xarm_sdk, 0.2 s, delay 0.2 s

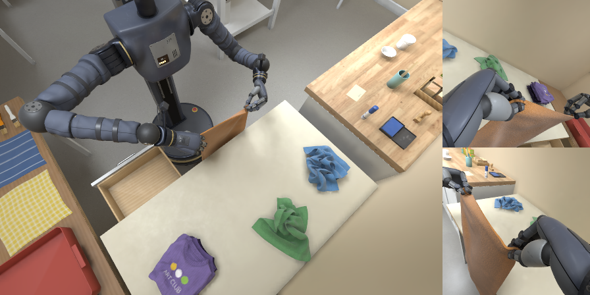R 515 -119 1069, -8 44 -90, 82 54 19, 0, tips 15 40 126, 22 54 127, 3 49 125, -13 47 122, -28 49 109. L 515 135 1068, 6 -98 -21, -100 -7 0, 0, tips 16 -42 124, 23 -53 126, 1 -50 126, -13 -47 121, -27 -49 109. Base. Camera 831 -289 1839, -29 26 -92, 63 77 2
right.set_servo_cartesian([514.5, -119.0, 1069.5, 168.1, -23.7, 128.1])
right.set_gripper_position(0)
right.move_thumb(15.4, 40.4, 125.5)
right.move_index(22.2, 53.7, 126.7)
right.move_middle(3.3, 49.5, 125.3)
right.move_ring(-12.7, 47.3, 121.7)
right.move_little(-27.6, 48.9, 109.4)
left.set_servo_cartesian([515.4, 134.7, 1067.6, 179.4, -78.0, -85.6])
left.set_gripper_position(0)
left.move_thumb(15.7, -41.7, 124.5)
left.move_index(22.5, -52.6, 126.4)
left.move_middle(1.5, -49.8, 126.1)
left.move_ring(-12.8, -47.0, 121.2)
left.move_little(-27.1, -49.1, 109.1)
base.move(0.0, 0.0, 0.0)

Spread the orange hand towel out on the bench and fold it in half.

right.set_servo_cartesian([560.1, -119.8, 1035.0, 167.1, -22.8, 127.2])
right.move_thumb(20.0, 80.7, 103.9)
right.move_index(18.4, 28.2, 114.6)
right.move_middle(4.8, 39.8, 120.0)
right.move_ring(-12.7, 47.2, 121.7)
right.move_little(-27.6, 48.4, 109.4)
left.set_servo_cartesian([560.4, 135.3, 1033.1, 180.1, -76.5, -84.7])
left.move_thumb(19.8, -77.6, 104.9)
left.move_index(18.2, -28.2, 114.9)
left.move_middle(4.6, -38.9, 119.8)
left.move_ring(-12.8, -46.9, 121.1)
left.move_little(-27.0, -49.0, 109.1)
base.move(0.2, 0.0, 0.0)
